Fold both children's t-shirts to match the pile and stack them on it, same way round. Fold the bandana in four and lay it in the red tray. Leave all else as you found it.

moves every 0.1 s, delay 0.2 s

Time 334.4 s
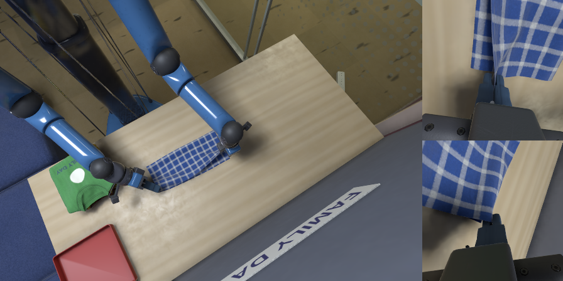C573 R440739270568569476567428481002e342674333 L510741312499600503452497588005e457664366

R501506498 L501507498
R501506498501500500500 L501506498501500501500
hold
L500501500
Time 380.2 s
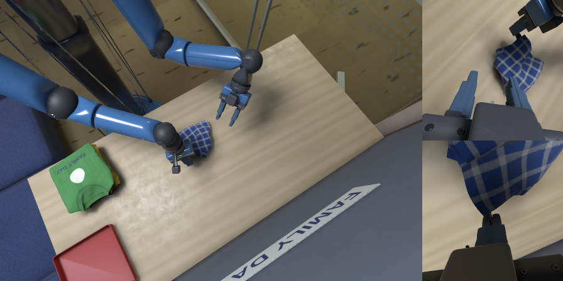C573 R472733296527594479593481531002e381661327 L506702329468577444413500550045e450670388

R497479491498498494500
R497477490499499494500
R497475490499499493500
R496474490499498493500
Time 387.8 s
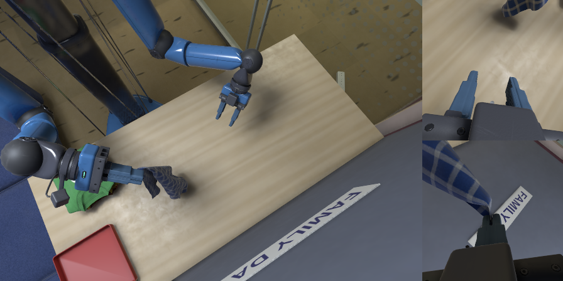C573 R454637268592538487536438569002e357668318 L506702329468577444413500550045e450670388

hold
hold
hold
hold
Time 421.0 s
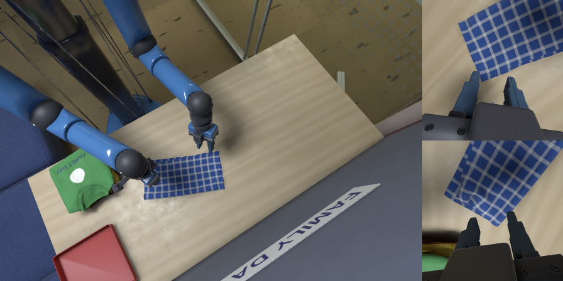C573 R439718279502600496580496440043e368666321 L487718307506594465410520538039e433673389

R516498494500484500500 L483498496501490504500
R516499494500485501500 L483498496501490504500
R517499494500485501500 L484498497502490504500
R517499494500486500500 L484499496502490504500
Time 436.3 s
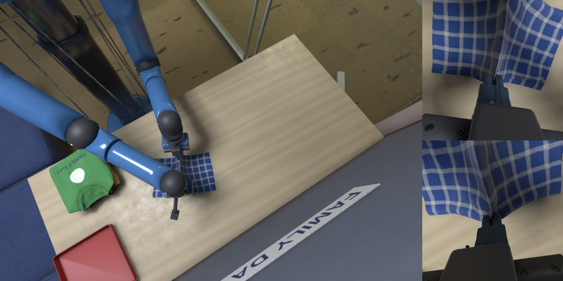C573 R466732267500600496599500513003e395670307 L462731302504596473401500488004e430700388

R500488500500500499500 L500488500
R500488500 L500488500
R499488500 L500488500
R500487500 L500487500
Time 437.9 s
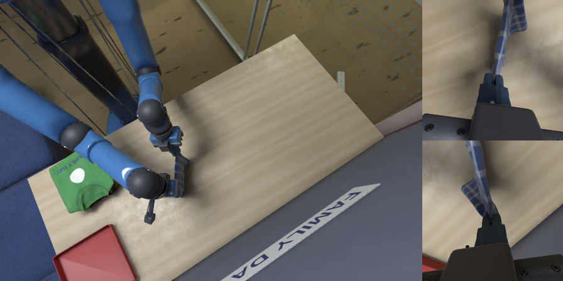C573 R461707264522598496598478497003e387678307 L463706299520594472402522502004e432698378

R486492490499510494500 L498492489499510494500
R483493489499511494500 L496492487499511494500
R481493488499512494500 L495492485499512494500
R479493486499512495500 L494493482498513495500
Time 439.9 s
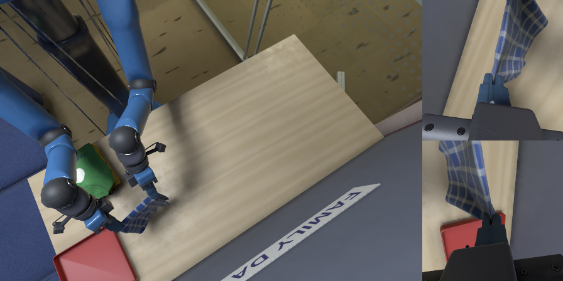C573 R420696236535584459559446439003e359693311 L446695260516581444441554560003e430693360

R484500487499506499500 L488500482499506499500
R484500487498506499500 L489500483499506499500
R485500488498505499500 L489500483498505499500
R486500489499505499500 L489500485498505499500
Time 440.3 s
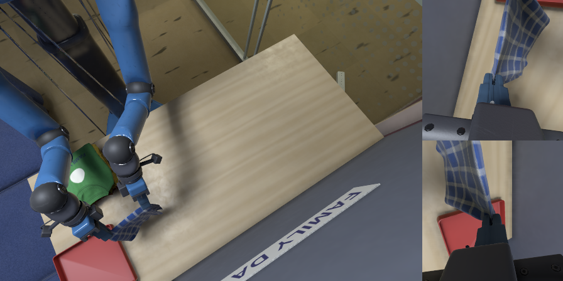C573 R413696230532583454552444435003e356693310 L440695252512580441448556565003e429690356

R486500490499504499500 L489500486499505499500
R487501490499504500500 L490500486499504500500
R488501490499504500500 L491500486499504500500
R489500491499504499500 L491500488500503499500
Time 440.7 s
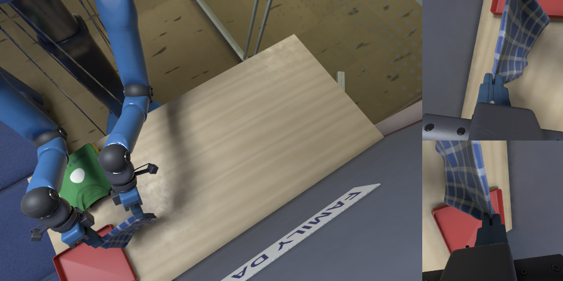C573 R406695225530582450546442433003e354694310 L435695245509578438454558567003e428688352

R490500492 L492500490500503499500
R494501496500501500500 L495500494499502500500
R498501499
hold
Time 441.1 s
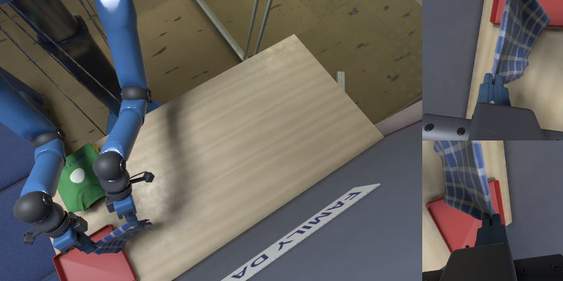C573 R402695221528581449543441431003e353694309 L432695240507578438457559569003e427686348

hold
hold
L500501500
hold
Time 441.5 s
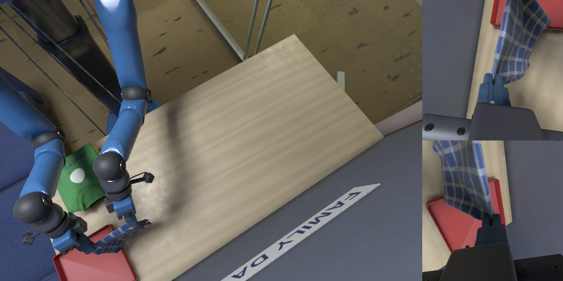C573 R402696221528581449543441431003e353693309 L432694240506578437457559568003e427686348

hold
hold
hold
hold
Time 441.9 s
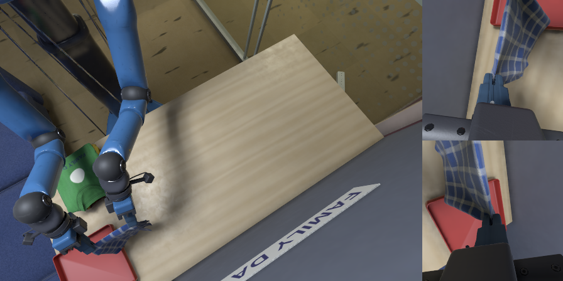C573 R402696221528581449543441431003e353693309 L432695240506578437457559568003e427686348

hold
hold
B500498500
B500488500
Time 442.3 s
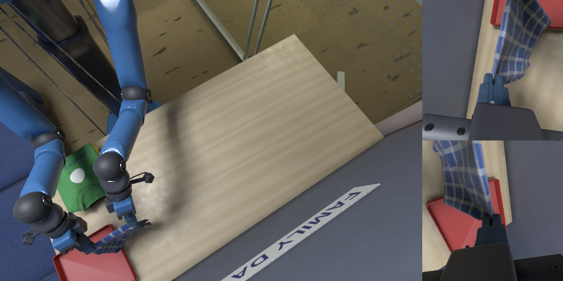C573 R402696221528581449543441431003e353693309 L432695240506578437457559568003e427686348

B500475500
B500463499
L494501497501500499500 B500456498
L495501497 B499453498
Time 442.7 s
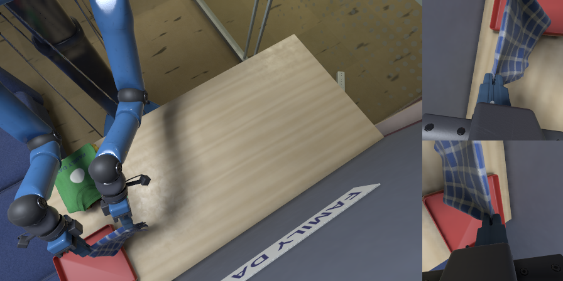C573 R397695218528581448543441431003e348693306 L427694237506577437457559568003e423686345

R498501499 B499457499
B500465500
B500478500
hold
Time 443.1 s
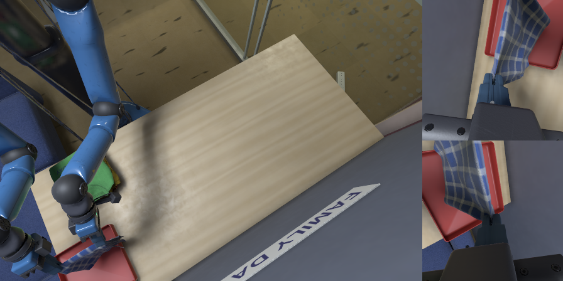C573 R377696206528581449542441431003e331693296 L407695225507578438458559569003e406686334

hold
hold
hold
hold
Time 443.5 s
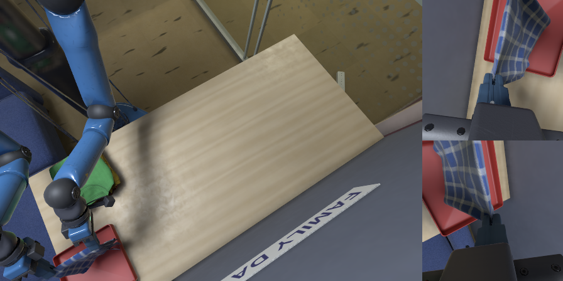C573 R375696205528581448543441431003e326693293 L405694224506578438458559569003e401686331

hold
hold
hold
hold
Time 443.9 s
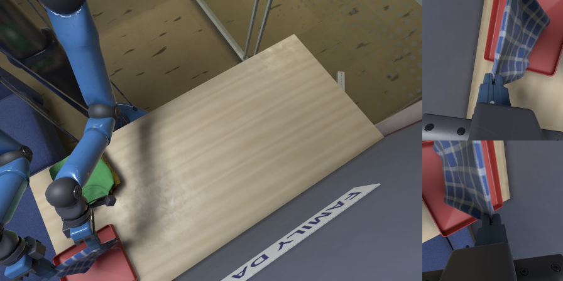C573 R375696205528581448542441431003e327693293 L405695223506578438458559569003e402686331

hold
hold
hold
R499501495 L498502495499500499500
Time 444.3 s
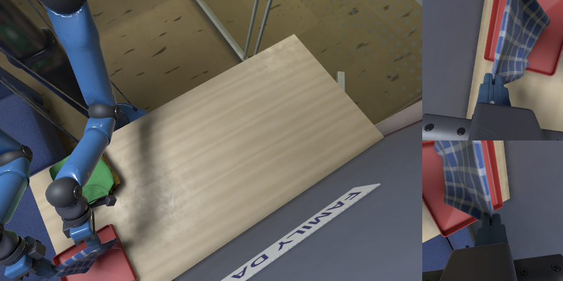C573 R375695205528581448543441431003e327693293 L406694224506578437457559569003e401686331

R499502489499500499500 L498503490
R499503484498500499500 L498503485498500499500
R499505480497500499500 L498505481497500498500
R498507476496500498500 L498507476496500498500
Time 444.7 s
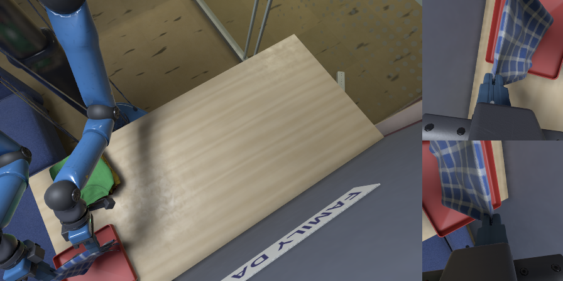C573 R375696203528581448542441431003e327693292 L405695221507577437458560568003e401685330

R497508473496500497500 L498508473496500498500
R499509472496500497500 L499509472496500497500
R501510471496500498500 L501510471496500497500
R504511472496500498500 L504511472496500498500
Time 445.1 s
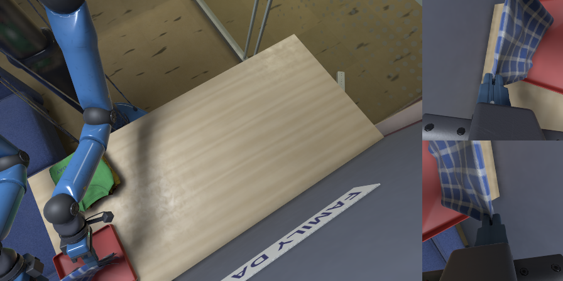C573 R374699191531577444540436435003e326692288 L404698210509573433460565565003e400682326

R507511474496500497500 L507511474496500498500
R509511477496500498500 L510511476496500498500
R510510478496500498500 L511510478496500498500
R512509479497500498500 L512509480497500498500
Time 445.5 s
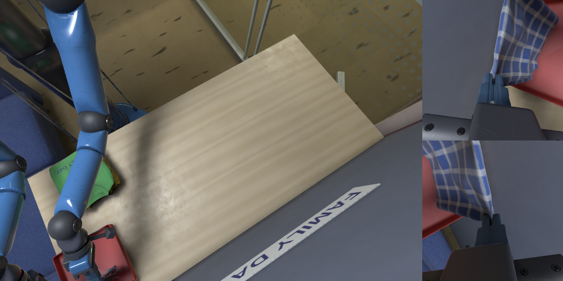C573 R376704178534572440538431439003e327690284 L406703197512569429462570561003e400677319

R512509481498500499500 L513508481498500498500
R512507483498500499500 L512508482498500499500
R509507486 L510508486
R504508494 L504507494
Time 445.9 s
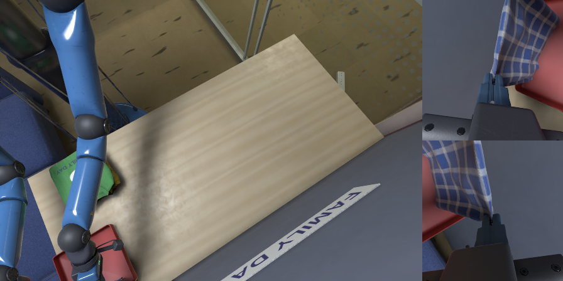C573 R380707170535569437537428441003e329686278 L410706189513566426464573559003e402670313

R498507503 L498507503
R491508514 L492508514
R487508521501500501500 L487508521501500500500
R485510525503500502500 L485510524503500501500
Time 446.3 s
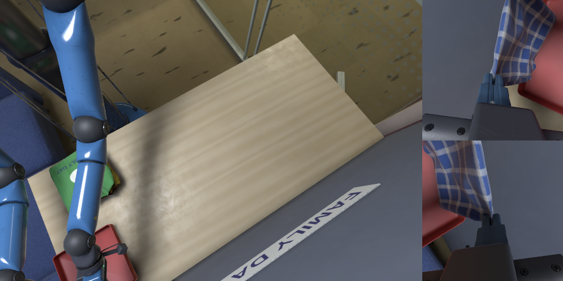C573 R382711168535568436536427442003e330685277 L412710187513565426464573558003e403667310

R484513525504500502500 L484514525504500502500
R485518523504500502500 L485518523504500503500
R487521521504500502500 L487521521504500503500
R488522520504500503500 L488522520504500502500
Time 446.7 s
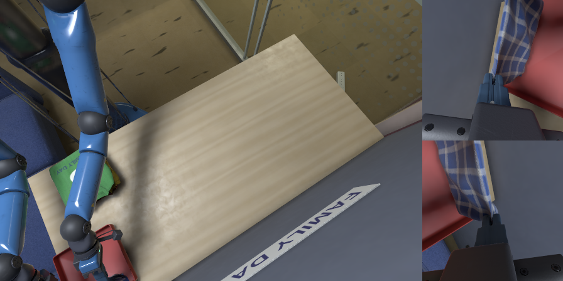C573 R375716178534572439538431439003e326690285 L405715197512569429462570561003e400676318

R488523519504500503500 L487523520504500502500
R488523519504500502500 L488523519504500503500
R488523519504500502500 L489523518504500503500
R489522518504500503500 L489523517504501502500
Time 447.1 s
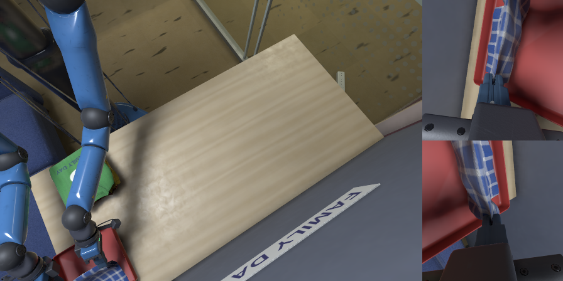C573 R370725187531577444540436435003e322694292 L400724206509573433460565565003e399681325

R489522517504500503500 L489522517504501502500
R490521516504500502500 L490521516504500503500
R491519515504500502500 L491519515504500503500
R492517513503500502500 L492517513503500502500
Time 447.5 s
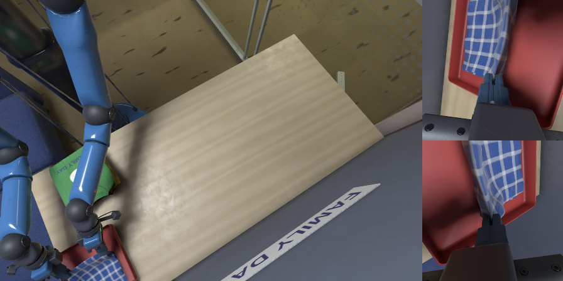C573 R365735195528581449543442431003e320696298 L395734214506578437458559569003e398685330

R492515511502500502500 L492514511502500501500
R494512510502500502500 L494511509502500501500
R496508507502500501500 L495508508502500501500
R498504504
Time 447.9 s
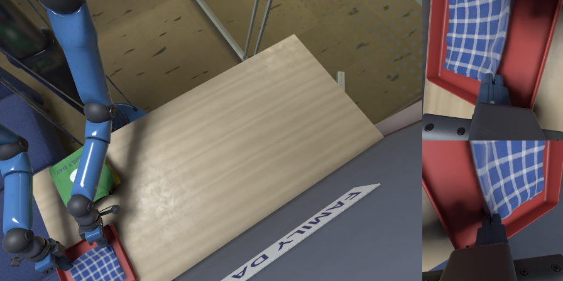C573 R362742200525584452544446429003e318698303 L392741219504580441456555571003e397687333

R499502502 L499502501
hold
hold
hold
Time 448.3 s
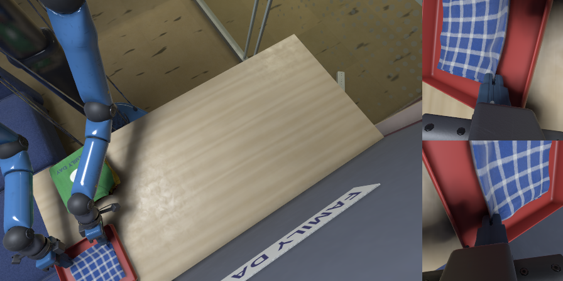C573 R361743202525585453545447428003e317698304 L391742221504581442455554572003e397688334

hold
L500500500
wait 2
R500502500 L500502500
R500503500 L500503500
R500504500 L500503500
R500504500500500500515 L500503500500500500515
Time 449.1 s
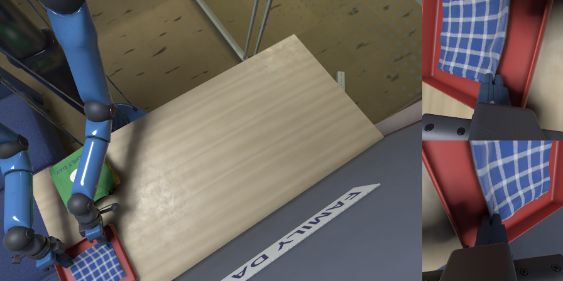C573 R361743202525585453545447428003e317698304 L391742221504581442456554572003e397688334

L500503499
R501501499 L500501499
L501500499
R501500498 L501500499
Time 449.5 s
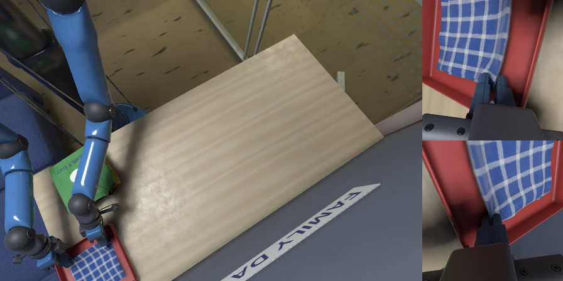C573 R361744202525585453545447428004e317698304 L391743220504581442456554572018e397687334

R501499498 L501500499
L501499499
R501500499
R501500499 L500500499
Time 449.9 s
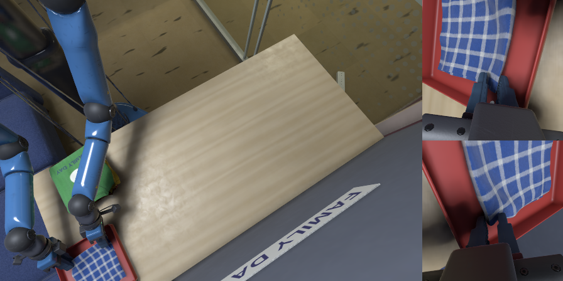C573 R361744201525585453545447428018e317698303 L391743220504581442456554572018e397687333

R500499500 L500500500
R499498502 L500499502
R498497503 L500498504
R498497504 L499497505
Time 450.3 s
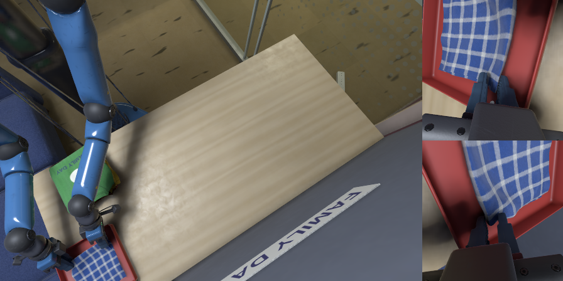C573 R361743201525585453545447428018e318698303 L391742220504581442456554572018e397687333

R498496504 L499495504
R498494504 L500494504
R498492503 L500493504
R498492503500500500503 L500492504500500500503
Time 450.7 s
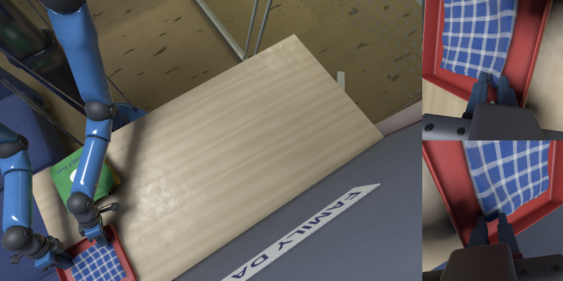C573 R361741203525585453545447428018e317698304 L391740221504581442456554572018e397688335

R499490502 L500490503
R499488502501500500506 L500488503501499499506
R498484501 L500485502502498498500
R496482500500499500511 L499482502503497497508
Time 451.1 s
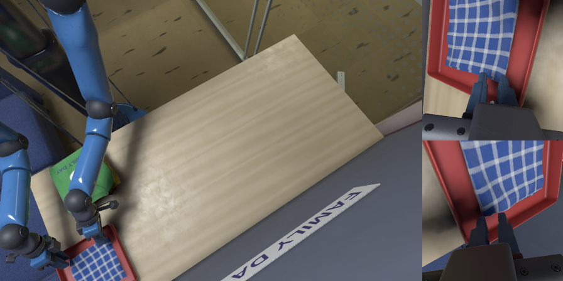C573 R360737204525585453545447428018e317698305 L391736223504581442456554572018e397689337

R496480499500499500500 L499479502503497497500
R496479498501500500507 L500478502503498497508
R495479499 L501479502503498497500
R495479499501500500509 L501479502503497497508
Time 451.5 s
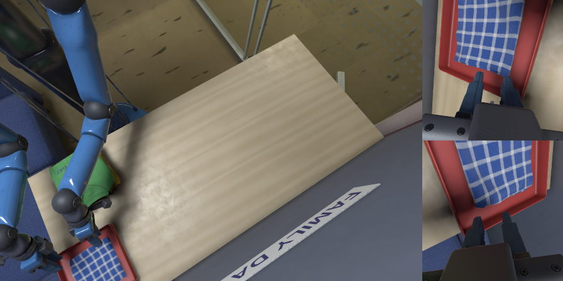C573 R358728204526585454545447428035e317698304 L391727224510583445455553572035e396688335

R495479499 L502479503503497496500
R495479499501499500508 L503479504503497496508
R495479499 L504480505503498497500
R495479498501500500507 L505480505503498497507
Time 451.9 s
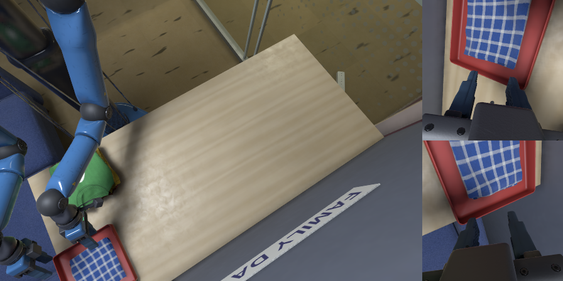C573 R356719203526586455545448427052e317697301 L392718225516585450455552573051e394686332

R495481499501500500500 L505482505503497497500
R495482499501500500506 L505482505503497497506
R496482498 L505483504502498497500
R496484498501499500504 L505485504502499498504
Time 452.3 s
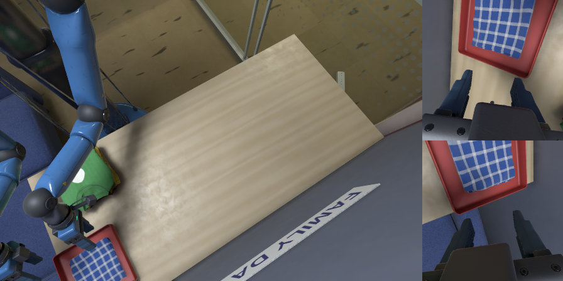C573 R354709203526586456546449427066e318696297 L394709227522586454454551573065e393684330

R496486499 L504487504502499498500
R497488499 L504489503501498498500
R498494500 L502494502
hold
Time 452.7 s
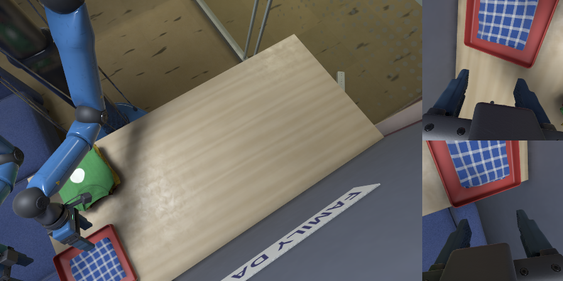C573 R352702202526587457546450427070e318694292 L396702229526586457454550574070e393683327

hold
hold
hold
hold
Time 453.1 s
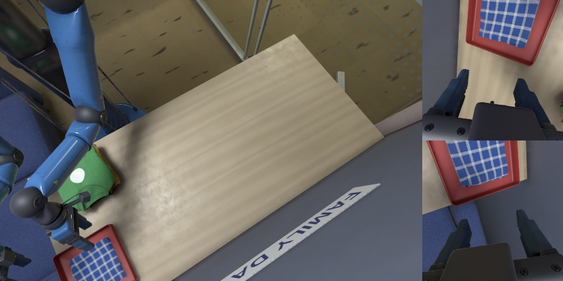C573 R352701202526587457546450427070e318694291 L396701229527586457454550573070e392682327

hold
hold
hold
hold
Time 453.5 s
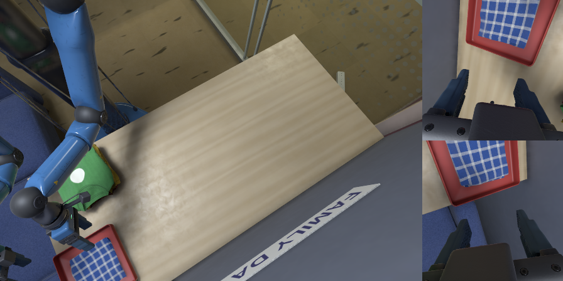C573 R352701202526587457546450427070e318694291 L396701229527586457454550573070e392682327

hold
R500500500
done
